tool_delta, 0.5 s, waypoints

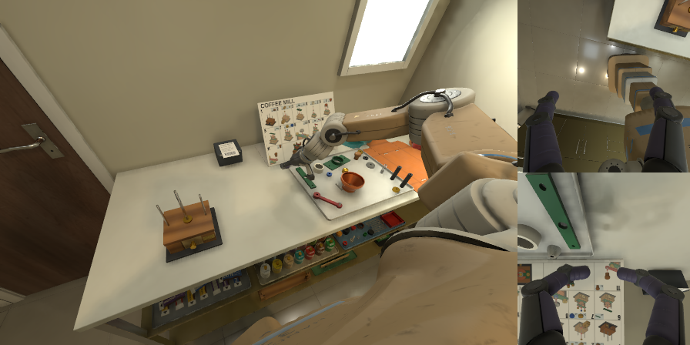R 142 503 600, -17 81 56, -96 0 -28, 34, tips 0 -26 130, 0 25 130. L -417 156 -16, 0 100 0, 81 0 58, 126, tips 0 75 146, 0 -74 147. Base. Head -36 42. Camera 594, 0 67 74, 100 0 0

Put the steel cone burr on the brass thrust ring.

R442380561501494502499t500501500i500500500 L500500500500500500500
